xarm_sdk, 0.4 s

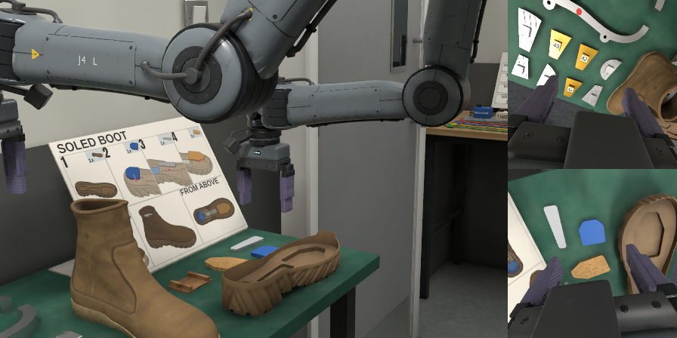R 414 -342 117, 0 0 -100, -96 28 0, 94. L 612 192 262, 0 0 -100, 0 -100 0, 94. Base. Camera -3 812 473, 35 -91 -23, -94 -35 -2
right.set_servo_cartesian([413.6, -341.9, 117.1, 180.0, 0.1, -106.2])
right.set_gripper_position(850)
left.set_servo_cartesian([612.1, 192.0, 261.6, 180.0, 0.0, 0.0])
left.set_gripper_position(850)
base.move(0.0, 0.0, 0.0)

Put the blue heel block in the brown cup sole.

right.set_servo_cartesian([413.6, -342.1, 97.7, 180.0, 0.0, -106.2])
right.set_gripper_position(615)
base.move(-0.2, -0.1, 0.0)
